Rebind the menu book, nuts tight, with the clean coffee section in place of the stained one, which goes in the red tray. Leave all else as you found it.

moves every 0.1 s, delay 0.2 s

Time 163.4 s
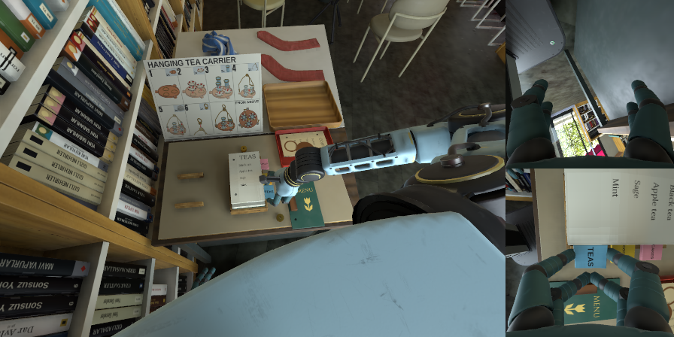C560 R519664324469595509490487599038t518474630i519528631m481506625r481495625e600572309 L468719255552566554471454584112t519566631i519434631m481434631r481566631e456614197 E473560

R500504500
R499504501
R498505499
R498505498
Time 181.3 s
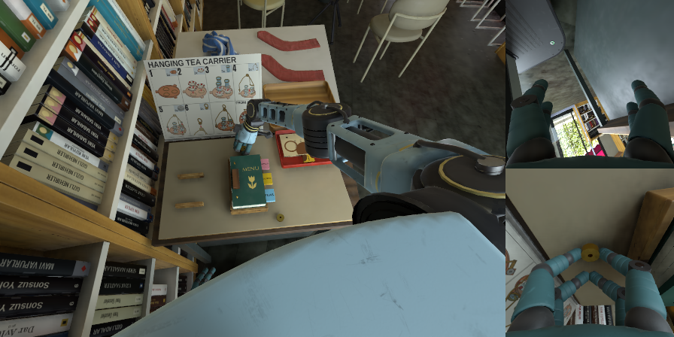C560 R489678379466594500499500400019t519483631i519519631m481505627r481493627e539584323 L468719255552566554470454584112t519566631i519434631m481434631r481566631e456614197 E473560

R500484500
R501469500t500511496i500479492m500493497r500507497
R500456497t500507498i500486495m500499500r500501500e539471519
R501448491500496500500i500485495e540466519
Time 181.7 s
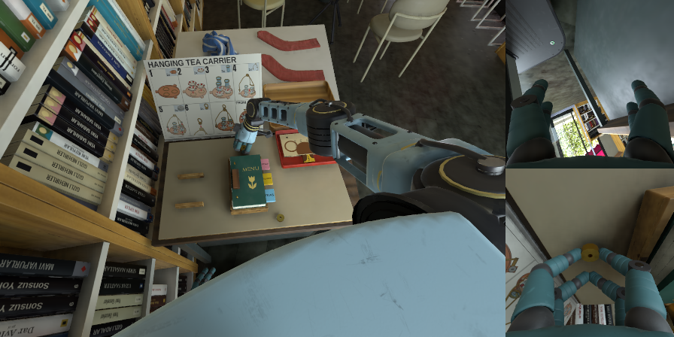C560 R489676379466594501499500400019t519483630i519518631m481504627r481493627e543583324 L468719254552566554470454584112t519566631i519434631m481434631r481566631e456614196 E473560

R501448483499492500500t500510497i500482493m500496498r500504498
R500459468499483500500t500512496i500480492m500493497r500507497
R499472454499475500500t500514495i500478491m500491495r500509496
R498485440499467500500t500515494i500476489m500489494r500511494
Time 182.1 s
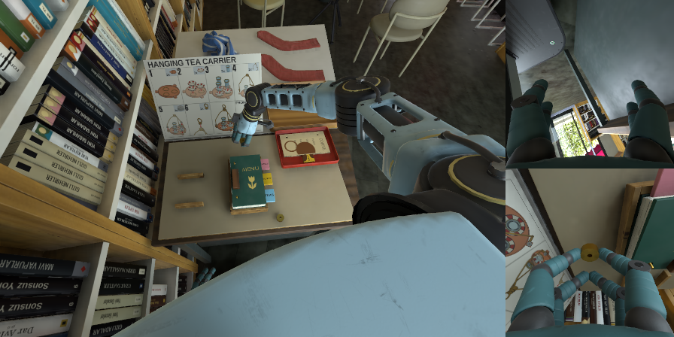C560 R489661377466594500502501400020t519482631i519518631m481505628r481492628e556573329 L468719254552566554470454584112t519566631i519434631m481434631r481566631e456614196 E473560

R498492432499462500500t500516494i500474488m500488493r500513494e516493500
R497497427499459500500i500473488m500487493r500513493
R497499425499458500500
R497500424499458500500i500474488m500488493r500512494
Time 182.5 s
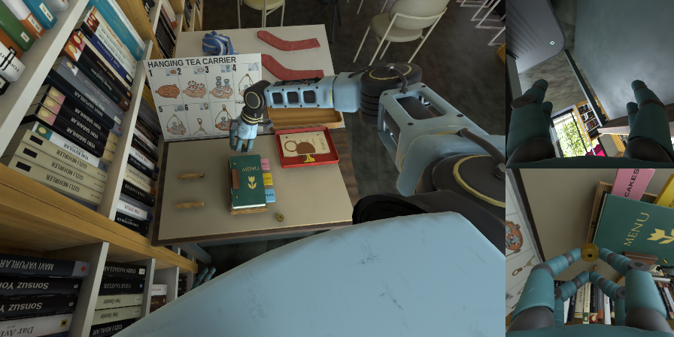C560 R488654360468594490534501406019t519483631i519518631m481504627r481493627e565569330 L468719254552566554470454584112t519566631i519434631m481434631r481566631e456614196 E473560

R497500425499459500500
R497500431499462500500e492501501
R498500440499466499500
R498499454499474499500
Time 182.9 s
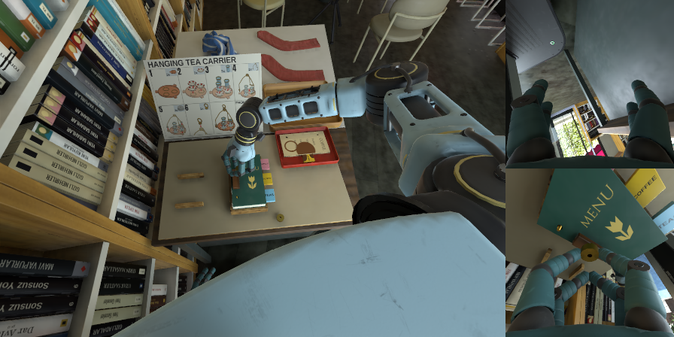C560 R488654336476594476573501431019t519483631i519518631m481504627r481493627e567568330 L468719254552566554470454584112t519566631i519434631m481434631r481566631e456614196 E473560

R499500468499482499500
R499499482499490500500
R500500491t500511497i500481493m500495498r500505498
Rt500507498i500487495m500500501r500499500
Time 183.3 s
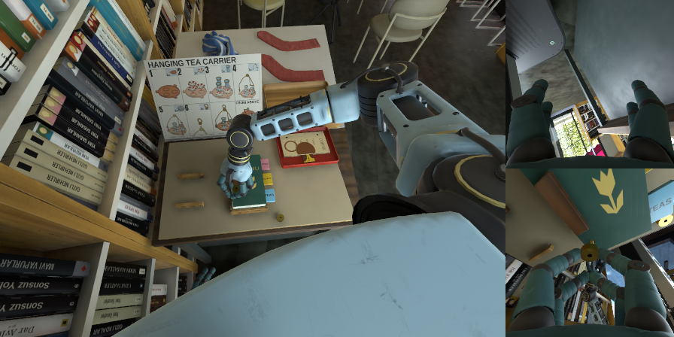C560 R487654319486594470591500458019t519483631i519518631m481504627r481493627e563569330 L468719255552566554470454584112t519566631i519434631m481434631r481566631e456614197 E473560

hold
Ri500487496
Rm500499499
hold
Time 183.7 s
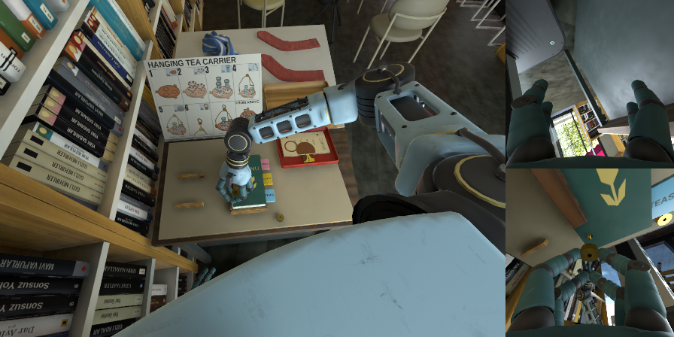C560 R487654317487594468592500462020t519482631i519518631m481505628r481491628e563569330 L468719255552566554470454584112t519566631i519434631m481434631r481566631e456614197 E473560

hold
R500506499
R500512499
R500516499
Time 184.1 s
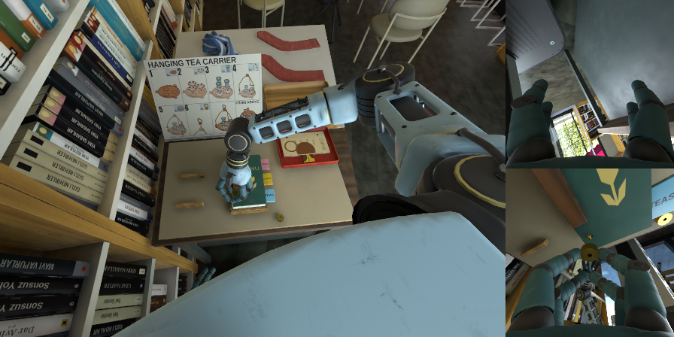C560 R487655317487594468592500462020t519482631i519518632m481506628r481491628e563569330 L468719255552566554470454584112t519566631i519434631m481434631r481566631e456614197 E473560

R501515499
R501512499
R501510499501502500500
R499507500501512500500
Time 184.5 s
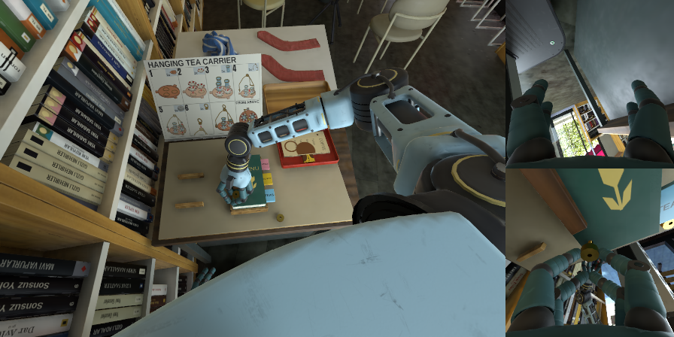C560 R487659317487594468592500462020t519482631i519518632m481506628r481491628e562572330 L468719255552566554470454584112t519566631i519434631m481434631r481566631e456614197 E473560

R498503501501526500500
R497501502501545501500i500486494m500498499r500503499e518498498
R496501504500561501500t500510497i500483493m500496498r500505498
R496501506500571501500t500512496i500481492m500493497r500507497
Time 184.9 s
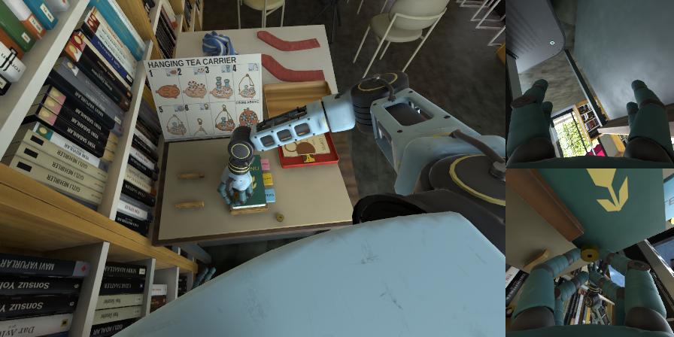C560 R487662317482594472585500447020t519482631i519518632m481506628r481491628e562573329 L468719255552566554470454584112t519566631i519434631m481434631r481566631e456614197 E473560

R497500507499575501500t500514495i500478491m500491495r500510496
R499500507500576501500t500515494i500476489m500489494r500512494
R501500507500577501500t500517493i500474488m500487493r500513493
R503500507500577501500t500516494r500512494
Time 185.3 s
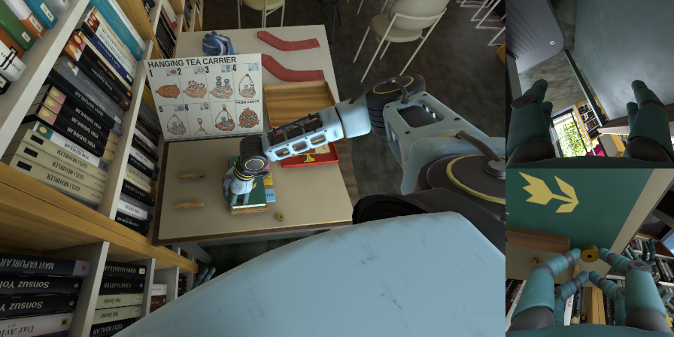C560 R485661320468594493523500403019t518482631i519518631m481505627r481493628e570573328 L468719255552566554470454584112t519566631i519434631m481434631r481566631e456614197 E473560

R504500506501577502500m500488494
R506500505501577501500
R507500504501578501500
R508499503501578501500
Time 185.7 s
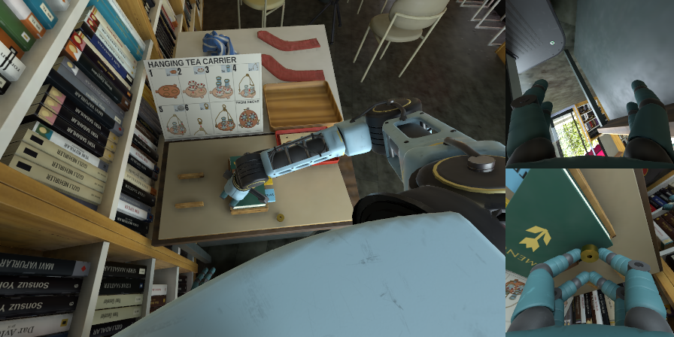C560 R486661323473594520441500419019t518482631i519517631m481504627r481493627e572582323 L468719255552566554470454584112t519566631i519434631m481434631r481566631e456614197 E473560

R509499501501578501500
R509499499501577500500e469527482
R509499497501577500500i499475489e468524481
R508499495501576500500e469522480
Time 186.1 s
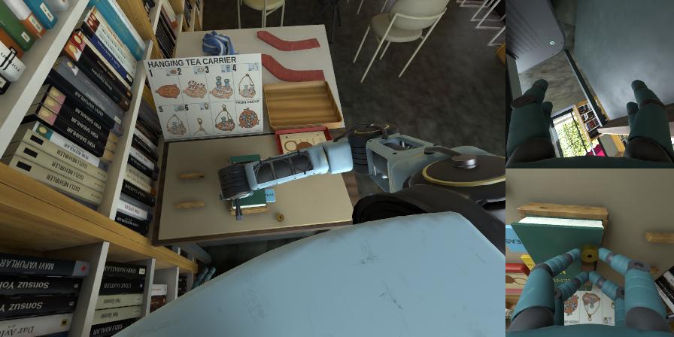C560 R489661325497594534400499494019t518482631i519518631m481504627r481493627e565592317 L468719255552566554470454584112t519566631i519434631m481434631r481566631e456614197 E473560

R507499494501576500500e472521479
R506500492501576500500e474519478
R505500491500576500500
R503500490500576500500t501515494i499476489m500489494r500511494
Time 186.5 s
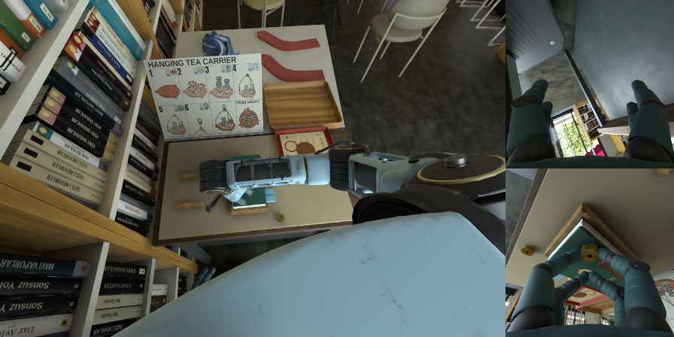C560 R492661323524594524431499573019t518482631i519518631m481504627r481493627e555600310 L468719255552566554470454584112t519566631i519434631m481434631r481566631e456614197 E473560

R501500490500575500500
R499500490500575500500t501514495i499476490m500490495r500510495
R497499491500575500500t500514495i499475489m500490494
R495499492500576500500e495512477
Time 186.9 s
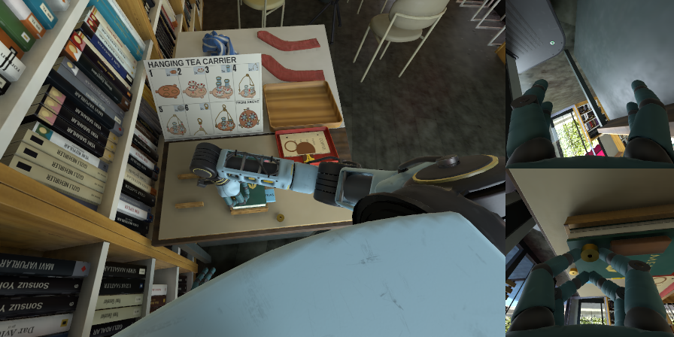C560 R493662320534594496512500599019t519483631i519518631m481504627r481493627e549606302 L468719255552566554470454584112t519566631i519434631m481434631r481566631e456614196 E473560

R494500493501574500500e499512476
R494500495501564500500
R495500496501550500500
R497500498500530500500
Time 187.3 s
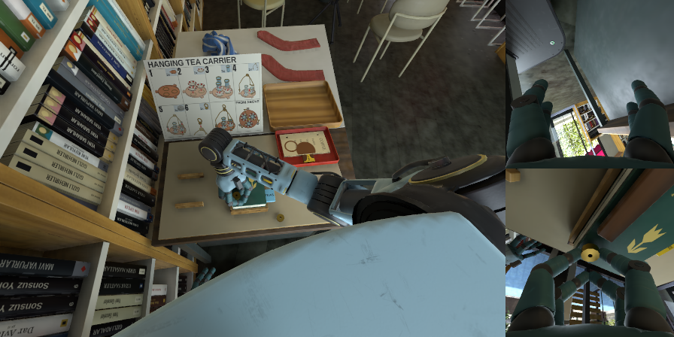C560 R491661317519594472583500556019t519483631i519518631m481504627r481493627e546610295 L468719254552566554470454584112t519566631i519434631m481434631r481566631e457614196 E473560

hold
R500499499501505501500
R500499499501501501500
hold
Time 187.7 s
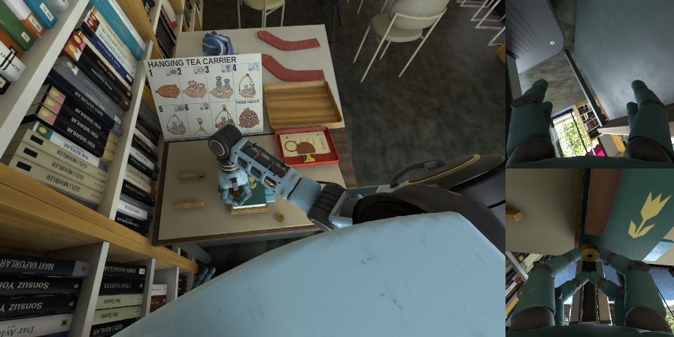C560 R490661317509594466597499524019t519483631i519518631m481504627r481493627e546612289 L468719255552566554470454584112t519566631i519434631m481434631r481566631e457614196 E473560

Ri499476489m500490495
Rt500507498i499487496m500495498r500505498
R500498499501498500500t500501500i500501500m500500499r500500499
R501496499501491500500t500498500i500502500m500502500r500498500
R502493499500480500500t500496500i500504500m500504500r500496500
R503491501500463501500t500494499i500505499m500511501r500491501
